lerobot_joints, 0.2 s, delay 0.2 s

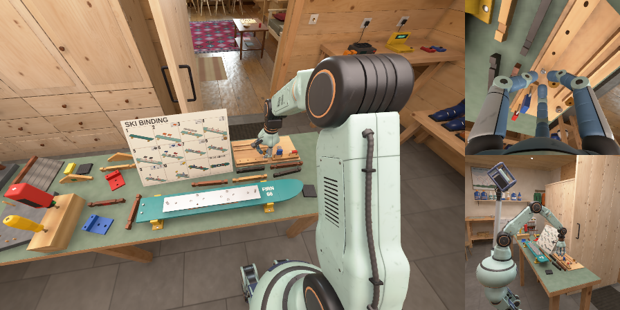R joints 3 33 96 0 44 -3, 513 -32 70, 0 0 -100, 100 -1 0, 19, tips 0 -17 146, 15 9 147, -15 8 147. Torso joints 283. Base. Head -9 52. Camera 47 199 678, 61 -9 -78, -15 -99 0
{"j1.pos": 3.4, "j2.pos": 32.6, "j3.pos": 95.8, "j4.pos": 0.3, "j5.pos": 44.4, "j6.pos": -3.2, "grip.pos": 13, "thumb_x.pos": 0.0, "thumb_y.pos": -17.3, "thumb_z.pos": 146.5, "index_x.pos": 15.0, "index_y.pos": 8.8, "index_z.pos": 146.7, "middle_x.pos": -14.9, "middle_y.pos": 8.4, "middle_z.pos": 146.7, "t1.pos": 283.4, "forward.pos": 0.0, "left.pos": 0.0, "turn_left.pos": 0.0, "pan.pos": -8.6, "tilt.pos": 51.6}

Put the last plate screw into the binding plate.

{"j1.pos": 3.2, "j2.pos": 32.9, "j3.pos": 95.7, "j4.pos": 0.0, "j5.pos": 44.3, "j6.pos": -2.9, "grip.pos": 13, "thumb_x.pos": 0.0, "thumb_y.pos": -17.4, "thumb_z.pos": 146.5, "index_x.pos": 15.1, "index_y.pos": 9.0, "index_z.pos": 146.4, "middle_x.pos": -14.9, "middle_y.pos": 8.5, "middle_z.pos": 146.8, "t1.pos": 283.4, "forward.pos": 0.2, "left.pos": 0.0, "turn_left.pos": 0.0, "pan.pos": -8.6, "tilt.pos": 51.6}
